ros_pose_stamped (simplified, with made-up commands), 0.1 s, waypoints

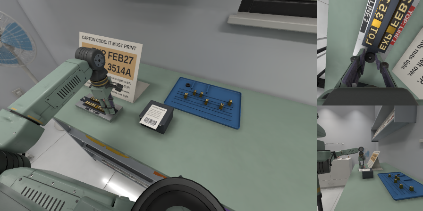R 534 387 872, 0 0 -100, 96 27 0, 27. Base. Head 21 46. Camera 231 28 1319, 64 24 -73, 35 -94 0
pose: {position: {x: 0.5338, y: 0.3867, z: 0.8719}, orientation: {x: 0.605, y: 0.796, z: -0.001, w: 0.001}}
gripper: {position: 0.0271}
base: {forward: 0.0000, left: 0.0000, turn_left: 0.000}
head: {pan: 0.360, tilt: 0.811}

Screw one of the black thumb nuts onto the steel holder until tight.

pose: {position: {x: 0.5372, y: 0.3853, z: 0.8718}, orientation: {x: 0.906, y: 0.422, z: -0.001, w: 0.000}}
gripper: {position: 0.0188}
base: {forward: 0.0001, left: -0.0004, turn_left: 0.000}
head: {pan: 0.356, tilt: 0.811}
